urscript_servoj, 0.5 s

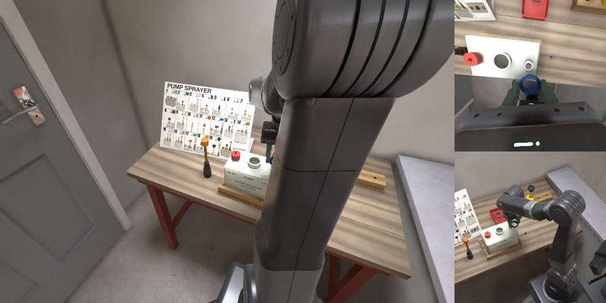R joints -24 15 100 0 65 13, 421 88 215, 0 -1 -100, 19 -98 1, 43. Torso joints 366. Base. Camera -92 34 676, 69 30 -66, 40 -92 0
servoj([-0.4203, 0.2535, 1.7521, -0.0068, 1.1348, 0.2301])
rq_move(154)
set_torso([0.366])
set_base([0.000, 0.000, 0.0000])

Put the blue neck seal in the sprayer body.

servoj([-0.5523, 0.3991, 1.6474, 0.0000, 1.0941, 0.5475])
rq_move(178)
set_base([0.000, 0.000, 0.0006])
